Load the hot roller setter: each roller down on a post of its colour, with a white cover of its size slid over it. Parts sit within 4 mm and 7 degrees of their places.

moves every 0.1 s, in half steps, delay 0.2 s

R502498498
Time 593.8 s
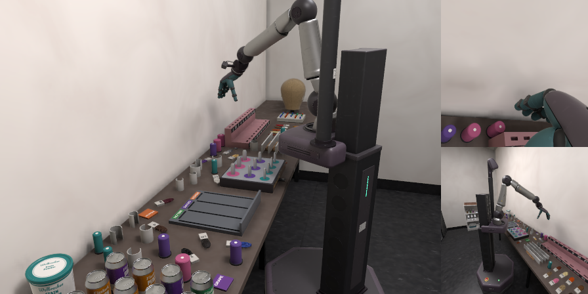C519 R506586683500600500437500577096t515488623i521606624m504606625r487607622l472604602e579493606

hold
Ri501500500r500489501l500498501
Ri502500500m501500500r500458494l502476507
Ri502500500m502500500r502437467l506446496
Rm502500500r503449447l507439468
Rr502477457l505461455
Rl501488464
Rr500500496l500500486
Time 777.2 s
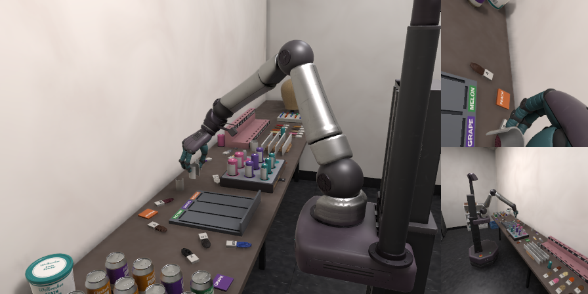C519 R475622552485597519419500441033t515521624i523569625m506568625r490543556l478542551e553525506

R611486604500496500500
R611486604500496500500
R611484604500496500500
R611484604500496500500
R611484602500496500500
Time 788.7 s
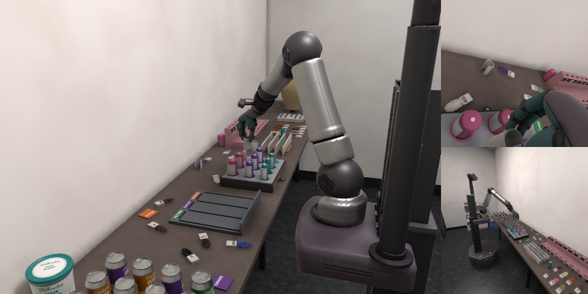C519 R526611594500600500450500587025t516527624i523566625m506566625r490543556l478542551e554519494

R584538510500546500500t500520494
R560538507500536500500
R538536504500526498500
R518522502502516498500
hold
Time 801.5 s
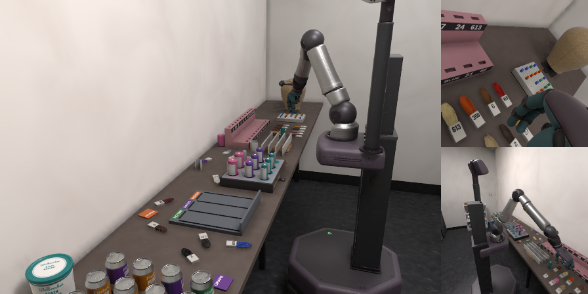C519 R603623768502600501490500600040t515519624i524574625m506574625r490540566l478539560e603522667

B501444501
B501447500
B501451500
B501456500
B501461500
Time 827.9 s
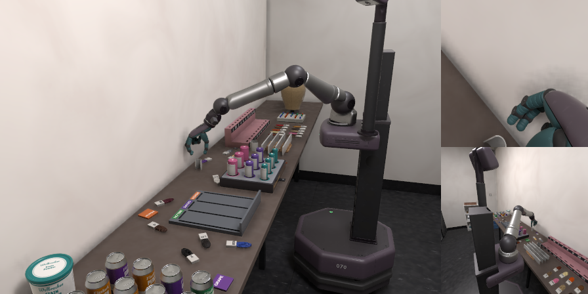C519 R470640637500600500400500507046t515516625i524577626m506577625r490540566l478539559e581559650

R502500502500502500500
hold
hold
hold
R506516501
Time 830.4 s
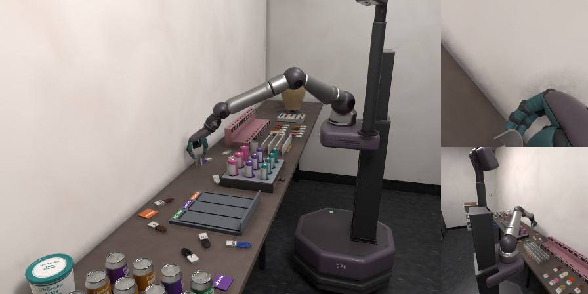C519 R471642636500600500400500505025t514527624i524565626m506567625r490540558l479540553e581560650

R603392489500448500500
R615402488500446500500r499501499l500501499
R626416486500446500500
R634426486500446500500
R640440485500446498500r500502499
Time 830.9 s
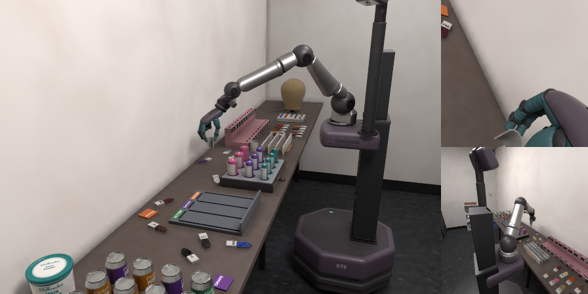C519 R488621635500600500404500472025t515527624i524566626m506567625r490541556l478541551e592538662

R645450484500446498500
R648464485500444498500
R651476483498446498500e580450558
R653488484498446498500
R653498484498446498500
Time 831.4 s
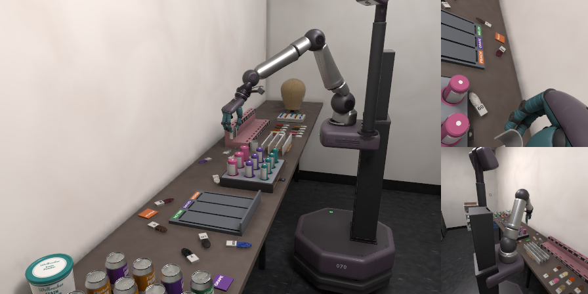C519 R514611632500600501421500439025t515527624i524566626m506567625r490543556l478542551e608522677

R653508484498446498500
R648518485498446500500
R638530487498450500500
R621540489500454500500
R588544490500462498500
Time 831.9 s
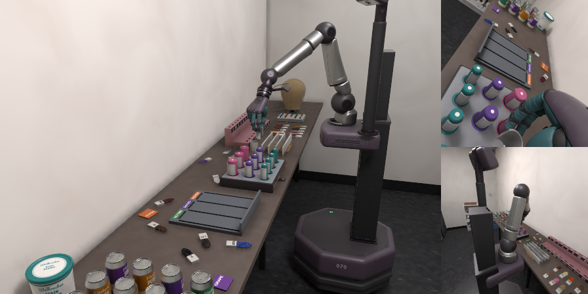C519 R543611628500600500447500415025t515527624i524566626m506567625r490543556l478542551e622515687

R557542494500472498500
R529530498
hold
hold
R504502501500498500500
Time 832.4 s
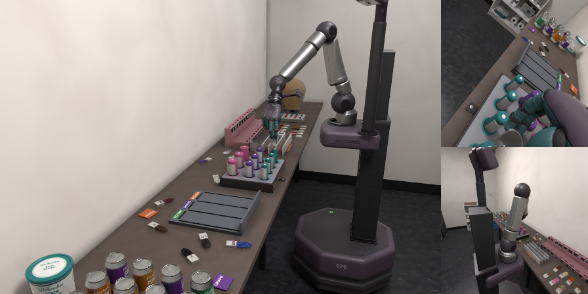C519 R557619627500600500466500406025t515527624i524566626m506567625r490543556l478542551e624514690

hold
hold
R500514500497500497500
R500528498495500497500
R500540498
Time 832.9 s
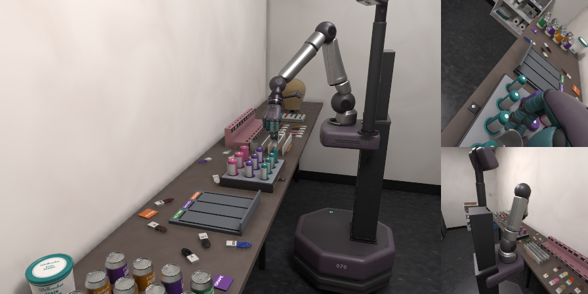C519 R558620627500600500467500406025t515527624i524566626m506567625r490543556l478542551e624514690

R500544500
R500544500
R502544500
R502546500
R502546500
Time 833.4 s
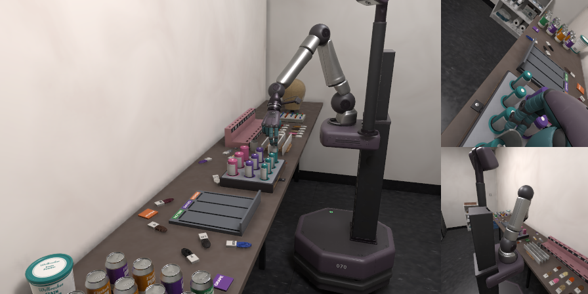C519 R557627627502600498467499406025t515527624i524565626m506567625r490543556l478542551e617517691

R502546500
R502546500500500500500e462520504
R502544500
R504540501
hold
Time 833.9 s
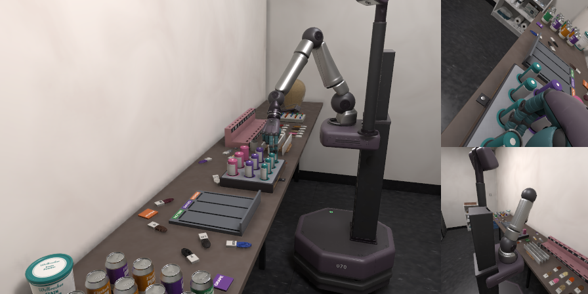C519 R557636626502600498467499406025t515527624i524565626m506566625r490543556l478542551e610520693

R503516503
hold
hold
hold
hold
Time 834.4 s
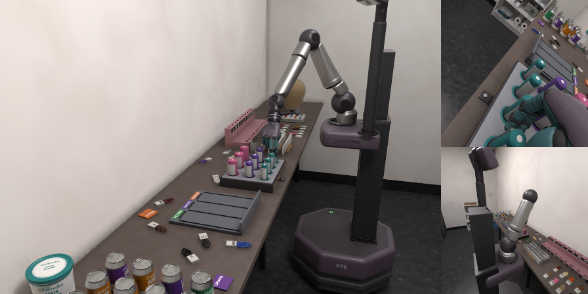C519 R557639626502600498467499406024t515527624i524565626m506566624r490543556l478542551e606522693

R502504500t501511497i499494498m500496499
R500498500t499500500i500499500m500499500
R500496500t500498500i500502500m500502500
R500492500t500496500i500504500m500504500
R500474500t500494500i500510500m500508501r500499502l500499501
R501452504t500494500m500507501r500496504l501497503
R498428520t500497500i500505500m500504501r500499505l500499504
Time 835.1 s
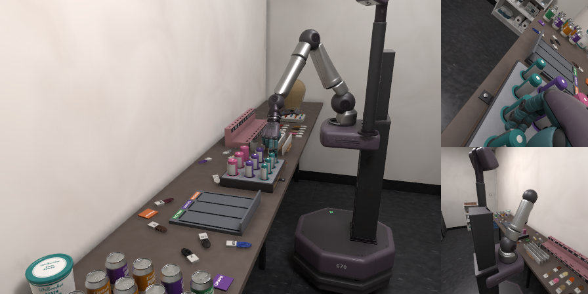C519 R557639626502600498467499406030t515523624i524567626m506568624r490543556l478542551e606522693

R493420543500498500500t500496500i500504500m500505500r500499503l500499503
R483438580500496500500t500491500i500509500m500510500r500501505l501500505
R478468612502494500500t500491500
R473498635502494500500l501500504
R471514645502494500500r500500502l500500502
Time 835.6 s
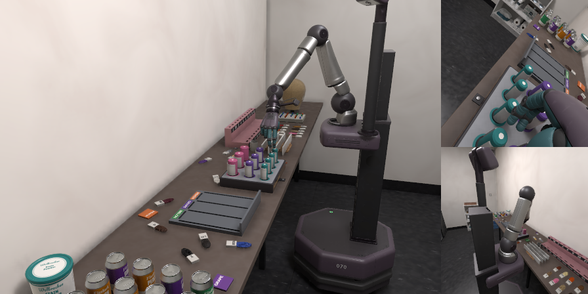C519 R556628631502600498468499405049t515515624i524579626m506579625r490541561l478539556e616517693

R470522647e484512544
R470524647502494502500r500499501e480516545
R470524647502494502500r500499501e478518546
R472526647502494502500
R470526647502494500500
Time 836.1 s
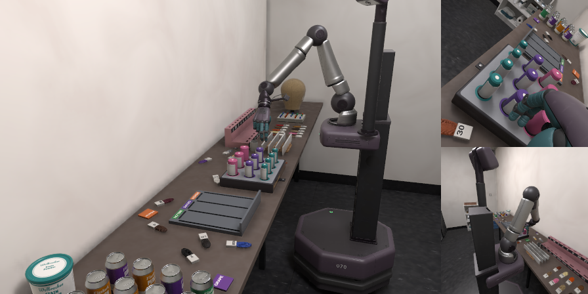C519 R550629658501600499471500404060t515509624i524584626m506584625r490541565l479539559e616518701

R473526646502494500500
R475532636502494500500
R478536620
R483540586500496500500
R490540555
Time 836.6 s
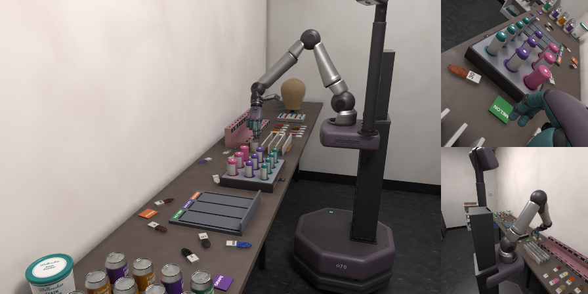C519 R543635686501600500475500403060t515509624i524584626m506584625r490540566l479539559e611523712

R496528528
hold
hold
hold
R502500500
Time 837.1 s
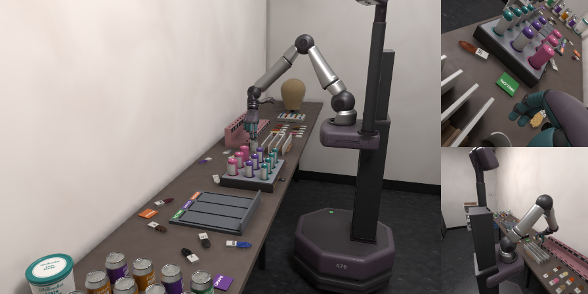C519 R541641698501600500477500403060t515509624i524584626m506584625r490540566l479539559e606529719

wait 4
R502500498
hold
hold
hold
R502518500502500502500
R503536503t500505500i500496500m500495500
R503548503
R503546503t500505500i500495500m500495500
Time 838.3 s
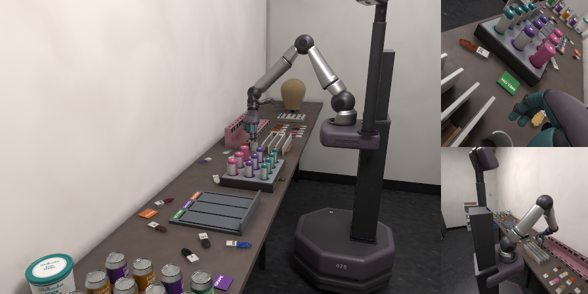C519 R541643698500600500477500403060t515509624i524584626m506584625r490540566l479539559e606529719

R502532500t500504500i500495500m500495500
R502518500t500504500i500495500m500495500
Rt500504500i500494500m500495500
Rt500504500i500494500m500495500
Rt500499500i500499500m500499500
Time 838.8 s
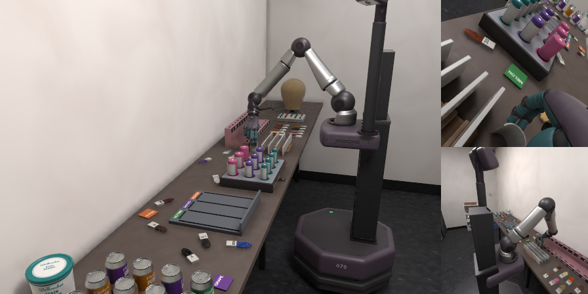C519 R541650698500600501477501403045t515516624i524576626m506576625r490540566l479539559e603533722

R502500500500498500500t500508499i499496499m500498499r500500499l500500499
Rt501517497i499493498m500495498r500500497l500500497
Rt502523495i499490497m500491497l501500497
Ri499490498r500500497
Rt502522496i499488498m499490498r500500497l501501498
R502494500l501500498
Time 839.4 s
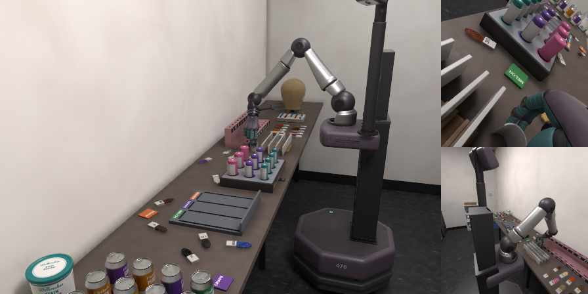C519 R541650698500600501478501402041t515518624i524574625m507573625r490540563l479539557e602533722

R502478500500502500500r500500497l500500498
R501456496m500490497r500500497l500500498e519476478
R497428485500506500500e532462464
R493406468500510500500r500501498l500501498e541452452
R485400444500514500500e543452444
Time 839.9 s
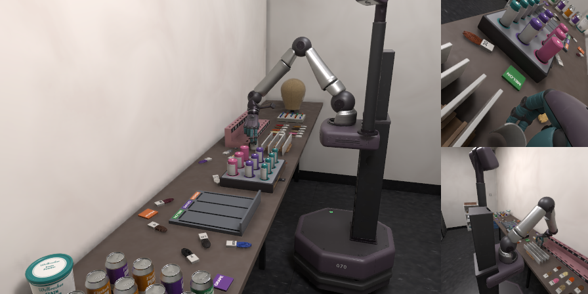C519 R541647698500600501477501403040t515518624i524574625m506573625r490540559l479540554e603532721

R479404418500516500500
R473416398500518500500t502522495r499501498l500501499
R468428385500518500500
R465440376500518502500
R464450372500518502500i498488498r500502499
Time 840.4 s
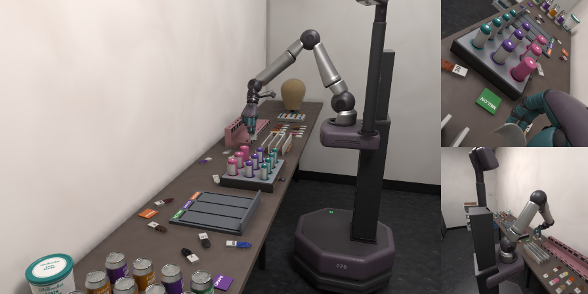C519 R537629685500600501468501405040t515518624i524574625m506573625r490541557l478541552e611523710

R465456370498518502500
R465460370498518500500
R465464368498518500500
R465466370500518500500
R469478379500518500500
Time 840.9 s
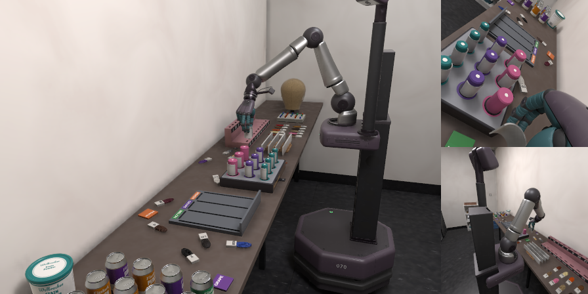C519 R530620660500600501457501410040t515518624i524574626m506573625r490543556l478542551e612520700

R472492394500516502500
R480508420500512502500
R488520450500508502500
R495518474
hold
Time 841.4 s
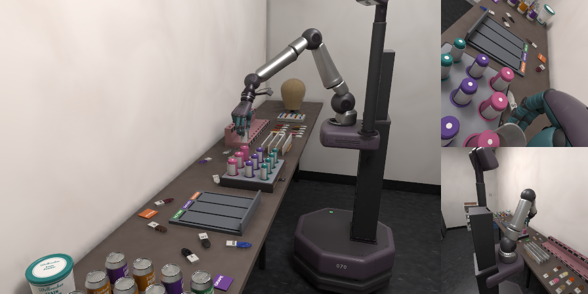C519 R524618639501600501448501415040t515518624i524574626m506573625r490543556l478542551e608521690

hold
hold
hold
R502514502
R502528502498498500500
R501540504
